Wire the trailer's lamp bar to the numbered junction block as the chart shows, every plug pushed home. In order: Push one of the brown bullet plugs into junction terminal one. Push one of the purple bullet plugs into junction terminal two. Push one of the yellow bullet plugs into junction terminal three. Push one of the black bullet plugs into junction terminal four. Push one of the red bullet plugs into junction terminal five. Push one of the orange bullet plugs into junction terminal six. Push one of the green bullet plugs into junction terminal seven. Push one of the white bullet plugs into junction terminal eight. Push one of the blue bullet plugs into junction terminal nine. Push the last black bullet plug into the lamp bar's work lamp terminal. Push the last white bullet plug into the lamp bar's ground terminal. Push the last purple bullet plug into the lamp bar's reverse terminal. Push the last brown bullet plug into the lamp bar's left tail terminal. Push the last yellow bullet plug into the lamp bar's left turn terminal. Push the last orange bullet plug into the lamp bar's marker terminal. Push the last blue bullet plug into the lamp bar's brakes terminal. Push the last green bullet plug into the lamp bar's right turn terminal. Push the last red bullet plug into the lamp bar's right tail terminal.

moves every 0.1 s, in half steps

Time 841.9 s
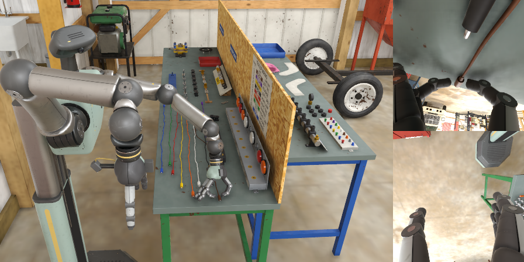C529 R458652432500600501494499600126t500425645i523574647m500574647r477574647e388577462 L525760563507588453594509533025t500522629i523399630m500479631r477400632e464666640

L497500503t500495500m500505500
Lm500505500
L499500502t500496500m500505500
L498502500t500497500m500505500
L496500501t500497500m500505500
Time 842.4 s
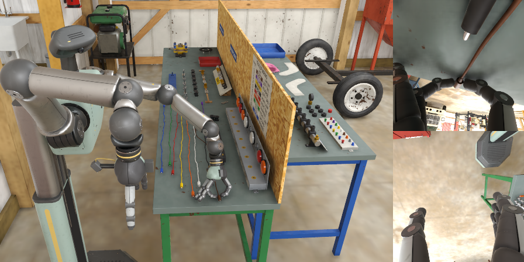C529 R458652432500600501494499600126t500425645i523574647m500574647r477574647e388577462 L525760563507588453594510533013t500517629i523399631m500486631r477400632e464666640

Lt500497500m500505500
Lt500496500m500505500
Lt500497497m500507496
L499496502t500488491i500501501m500520485r500500499
L499490502t500481484i500504503m500530472r500503502
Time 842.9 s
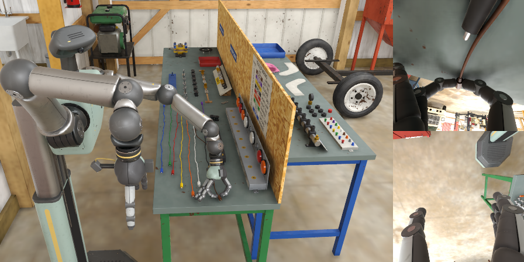C529 R458652432500600501494499600126t500425645i523574647m500574647r477574647e388577462 L525760564507588453594510533008t500515629i523400632m500489630r477402633e464666640

L497482503t500483487i500507506m500527477r500506505
L497476503t500483489i500507505m500527480r500505504
L499468502i500506505m500527479r500504503
L498458500t500482488i500507505m500528478
L496452501t500482487i500507504m500528476r500503502
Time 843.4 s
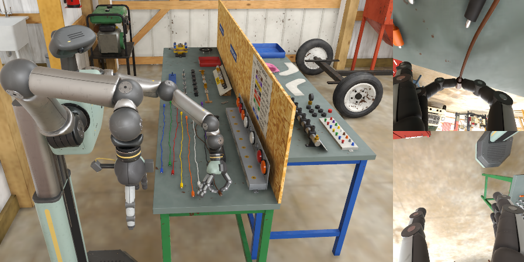C529 R458652432500600501494499600126t500425645i523574647m500574647r477574647e388577462 L525752563508588453594509533007t500515629i523410639m500489631r477410639e465662643

L496452501t500481487i500504503m500529476
L497468503t500481486i500503502m500529474
L497486503i500503502m500530474
Lt500480485i500501500m500531473r500501500
L498498500m500531472
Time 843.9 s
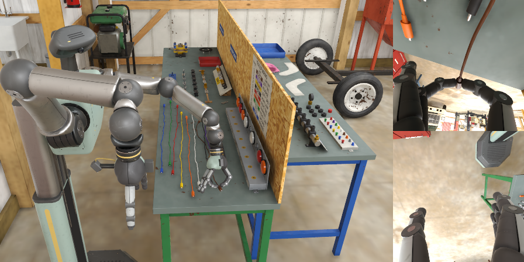C529 R458652432500600501494499600126t500425645i523574647m500574647r477574647e388577462 L525746564508588453594509533007t500515629i523415642m500489631r477412641e465659645

Li500501500r500502501
Lt500479484i500503502m500532471r500505503
Li500505502m500532470
L496500501t500478483m500533469
Li500502501m500533468
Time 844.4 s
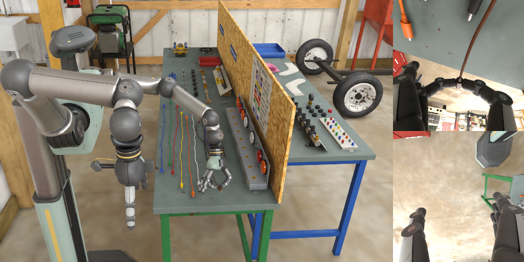C529 R458652432500600501494499600126t500425645i523574647m500574647r477574647e388577462 L525747563507588453594510533007t500515629i523419644m500490631r477417643e465659644

Li500503501
Lt500477482m500534467
hold
L496484511501502498500
L493460530503506495500
L489438550506512490500
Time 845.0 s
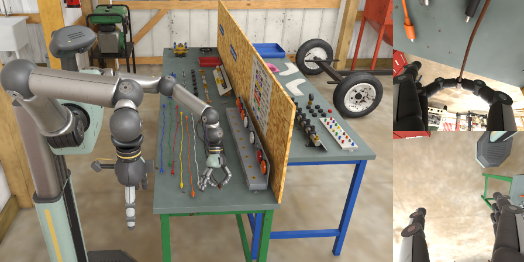C529 R458652431500600501494499600126t500425645i523574647m500574647r477574647e388577462 L525743566508588454595508531007t500514629i523422645m500489631r477417644e465656648

L485422565507518484500e491442568
L485416567505522478500e483438576
Re508500498 L485422565504522472500
L485430559501522469500
L486432555499522467500
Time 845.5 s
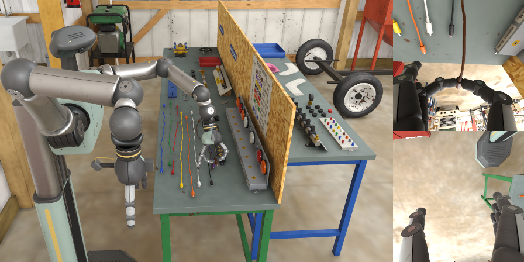C529 R458652432500600501494499600126t500425645i523574647m500574647r477574647e388577462 L522722583520587455598484513007t500514629i523422645m500489631r477417644e459641670

L486442553497520470500
L491438556496518466500
L488442560498514466500
L487438565498512464500
L486438571500510463500
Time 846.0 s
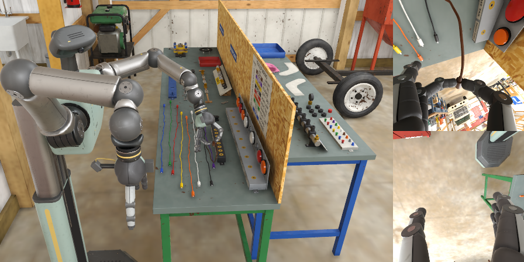C529 R458652432500600501494499600126t500425645i523574647m500574647r477574647e388578462 L520706598538577449589455498007t500514629i523422645m500489631r477417644e444637692

L486438579503506462500
L485442586506502464500
L487446592508500463500
L488454597510496465500
L488464599513492466500
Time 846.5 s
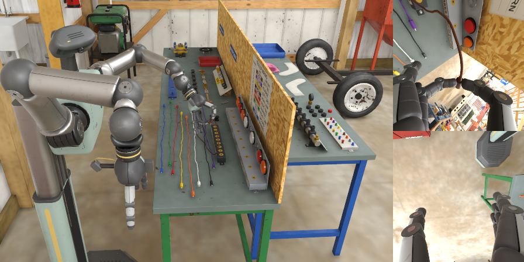C529 R458652432500600501494499600126t500425645i523574647m500574647r477574647e388578462 L517691622562563453568427493007t500514629i523422645m500489631r477417644e421638710

L489470601515490466500
L489476601517488469500
L492482605522486472500
L493486600523484476500
L493490600526484478500
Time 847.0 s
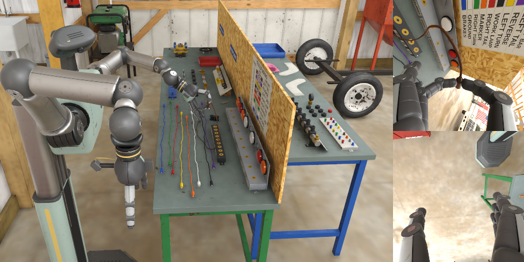C529 R458652432500600501494499600126t500425645i523574647m500574647r477574647e388578462 L516685650582550472547413484007t500514629i523422645m500489631r477417644e398643719

L493496600528482481500
L494500598531482484500
L496502596532482488500
L497506593531482491500
L499508593533482492500
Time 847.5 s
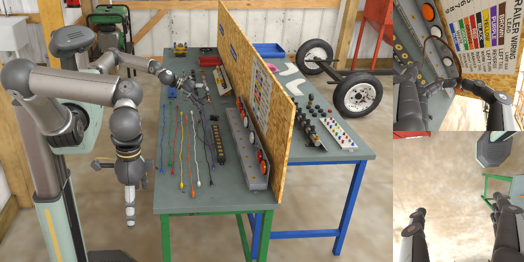C529 R458652432500600501494499600126t500425645i523574647m500574647r477574647e388578462 L515685678591543499540415466007t500514629i523422645m500489631r477417644e385646721

L499512593534482496500
L503516590533482500500
L506524585534484504500
L510530578534484506500
L512538569533486511500
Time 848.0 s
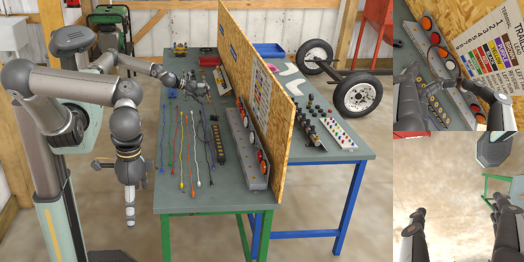C529 R458652432500600501494499600126t500425645i523574647m500574647r477574647e388578462 L516691702588540526547430447007t500514629i523422645m500489631r477417644e384647721

L514544552533490517500e546498495
L518550535531494519500e556494493
L521548520530496522500
L519554510530498524500
L519552502530500524500
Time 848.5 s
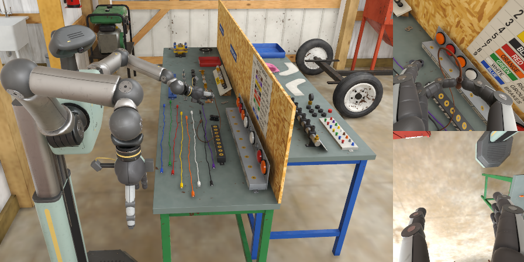C529 R458652432500600501494499600126t500425645i523574647m500574647r477574647e388578462 L522705712578545543561458432007t500514629i523422645m500489631r477417644e399647719

L519558502530502524500
L519562502530504522500
L519570502529504520500
L516580500530506515500t500478483m500534466
L510580500523506511500
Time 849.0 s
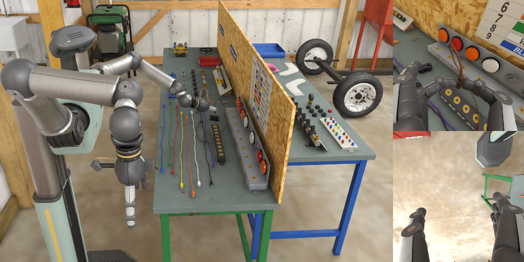C529 R458652432500600501494499600126t500425645i523574647m500574647r477574647e388578462 L527723712571546553563491423007t500514629i523422645m500490631r477417644e416650713

L502568501513504503500e544512477
L498542500e529508483
L498516500502500500500e511506495
hold
hold
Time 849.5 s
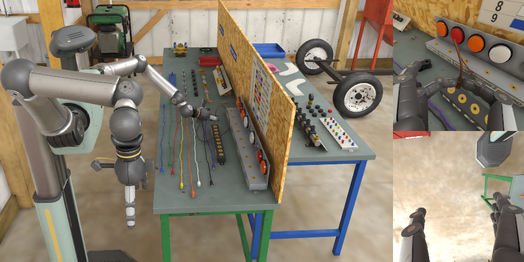C529 R458652432500600501494499600126t500425645i523574647m500574647r477574647e388578462 L528734712571543555562498421007t500514629i523422645m500490631r477417644e422652710

hold
hold
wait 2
L498498499
hold
hold
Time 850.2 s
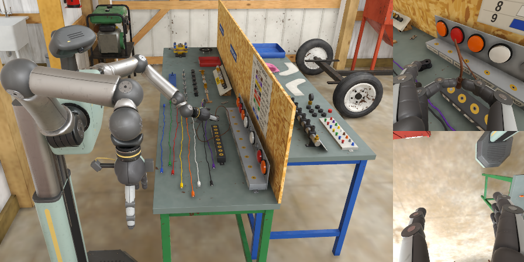C529 R458652432500600501494499600126t500425645i523574647m500574647r477574647e388578462 L528734712571543555562498421007t500514629i523422645m500490631r477417644e422652710

hold
L499518521500500498500
L499532537499500496500
L497524530
hold
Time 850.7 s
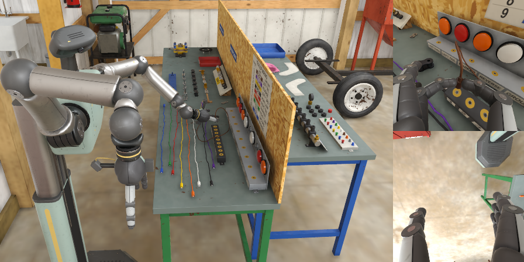C529 R458652432500600501494499600126t500425645i523574647m500574647r477574647e388578462 L528738718572543555562496421007t500514629i523422645m500490631r477417644e422653710

hold
hold
hold
hold
hold
L500512500
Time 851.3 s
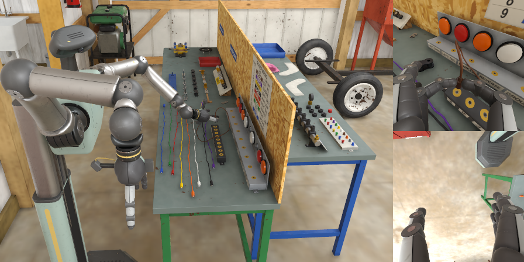C529 R458652432500600501494499600126t500425645i523574647m500574647r477574647e388578462 L528738718572543555562496421007t500514629i523422645m500490631r477417644e422653710

L500524500
L498526499
L496522501502500500500
L496520501
L498514500
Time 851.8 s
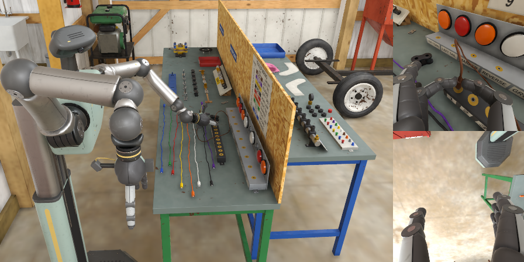C529 R458652432500600501494499600126t500425645i523574647m500574647r477574647e388578462 L528745718572542555562497421007t500514629i523422645m500490631r477417644e425656707

L498510500
L498510499
L498512500
L498512500
L498510500
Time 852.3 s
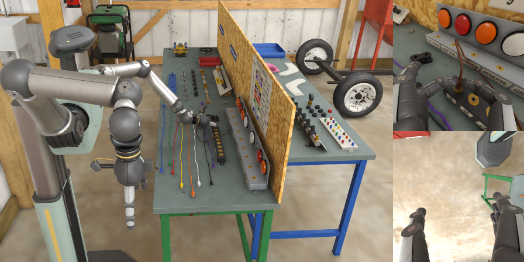C529 R458652432500600501494499600126t500425645i523574647m500574647r477574647e388578462 L528746717572541555562497422007t500514629i523422645m500490631r477417644e426657707

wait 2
L496512501
hold
L496514501
L498516500
L496518499
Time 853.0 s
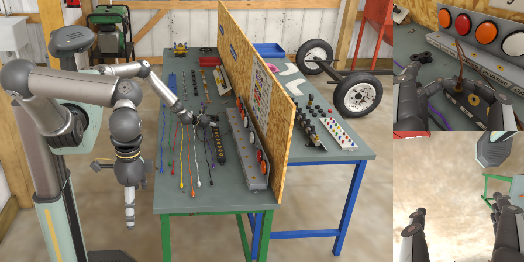C529 R458652432500600501494499600126t500425645i523574647m500574647r477574647e388578462 L528746718572541555562497422007t500515630i523422645m500490631r477417644e426658706

L496518499
L498514500e498514499
L498510500t500476480m500531470e492516502
hold
hold
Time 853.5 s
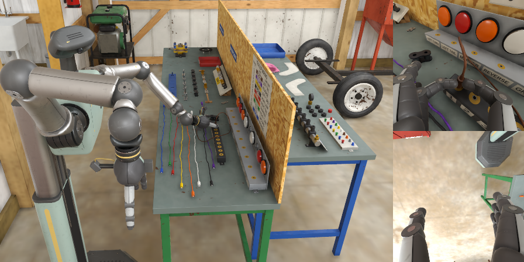C529 R458652432500600501494499600126t500425645i523574647m500574647r477574647e388578462 L528748717572542555562496421007t500516631i523422645m500491629r477417644e425660707

Lm500531472
hold
hold
L496512501
L496514501
hold
L496516499
hold
Lt500476479m500531474
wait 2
L498512500t500486491m500518489
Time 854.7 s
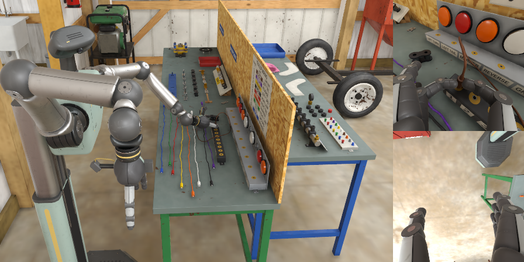C529 R458652432500600501494499600126t500425645i523574647m500574647r477574647e388578462 L528748717572541555562496422007t500515631i523422645m500491629r477417644e426660707

L498508500t500501500m500501500
L498504500
L498500500t500501500m500499500
Lt500502500
L498494500m500499500
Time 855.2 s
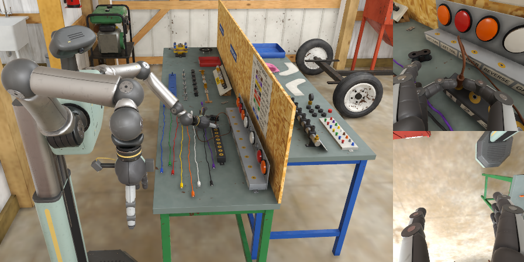C529 R458652432500600501494499600126t500425645i523574647m500574647r477574647e388578462 L528748717572542555562497421009t500517630i523422645m500490629r477417644e425660707

L499488502499500504500t500506500i500498499m500495500r500499499
L501484504499500506500t500505499i500488494m500493500r500490493
L501482504500500508500t500502499i500483491m500494501r500485490
L501484504498500509500i500484490m500496501
L500488502t500499499i500488491m500498501r500489492
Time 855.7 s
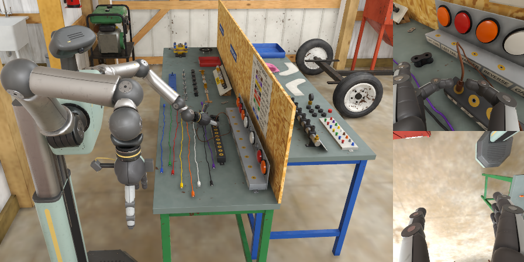C529 R458652432500600501494499600126t500425645i523574647m500574647r477574647e388578462 L529745718569547554562500421019t500521629i523406636m500483630r477404635e424658708

Li500492493r500493494
Lt500499500i500493495
Lt500499500
Lt500498500m500501500r500498498
L500498500t500495500i500499499m500504501r500499499
Lt500495500
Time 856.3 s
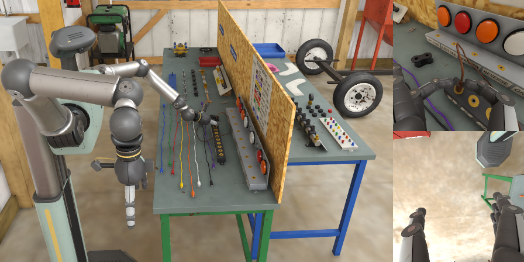C529 R458652432500600501494499600126t500425645i523574647m500574647r477574647e388578462 L529744718569547554562500421017t500518629i523398629m500484630r477398629e423657708

L502498500m500505500
Lt500496500
Lt500498498i500501501m500506497r500501501
Lt500501500i500500501m500501500r500499500
L498500500t500500499m500501500
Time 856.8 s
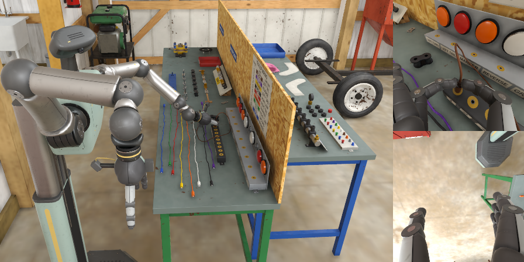C529 R458652432500600501494499600126t500425645i523574647m500574647r477574647e388578462 L529744718569547554562500421006t500514628i523397629m500490629r477398629e424657708

L498502500t500495497i500504503m500507496r500503503
L496502501t500490495i500506505m500514492r500506505
L494500499t500500501i500498498m500499501r500500499
L494500499t500500502i500493494m500496503r500498498
L494500501m500495502
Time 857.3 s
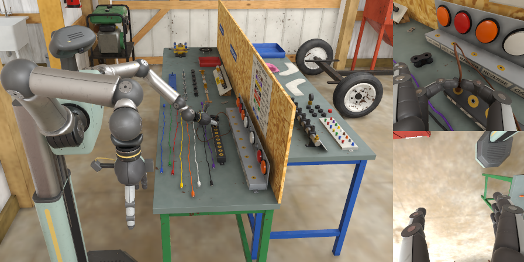C529 R458652432500600501494499600126t500425645i523574647m500574647r477574647e388578462 L529745718569547554562500421004t500513628i523401633m500491630r477399630e424658708

L494504501i500496496m500497501
L496506501m500499500
L496510501
L495514503t500501501
L495520503
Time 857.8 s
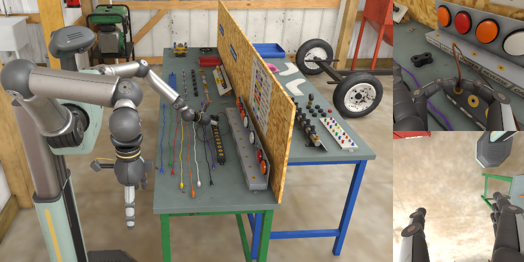C529 R458652432500600501494499600126t500425645i523574647m500574647r477574647e388578462 L529745718570547554562499421006t500512628i523398629m500488631r477398629e424658708

L493524504t500501502
L493524506
hold
L493520506t500502503
L493516504
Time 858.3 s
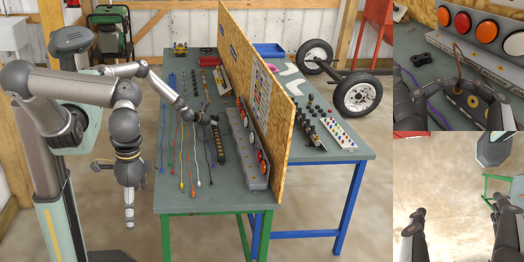C529 R458652431500600501494499600126t500425645i523574647m500574647r477574647e388578462 L529745718570546554562499422006t500512628i523398629m500488631r477398629e424658708

Lt500502504
hold
Lt500503504
hold
L495516505t500505504m500498500
L495512505t500510504m500495500
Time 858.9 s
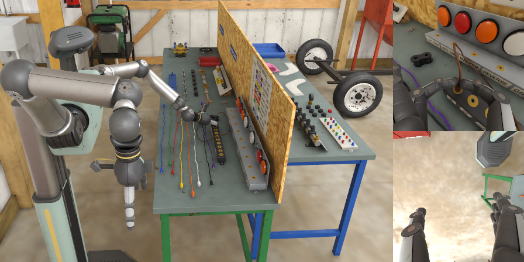C529 R458652431500600501494499600126t500425645i523574647m500574647r477574647e388578462 L529745718570547554562499422006t500512628i523398629m500488631r477398629e424658708

L497508503t500515503m500492500
L499506502t500516503m500493500
L500502500t500515503
Lt500504500
L498492499t500497498
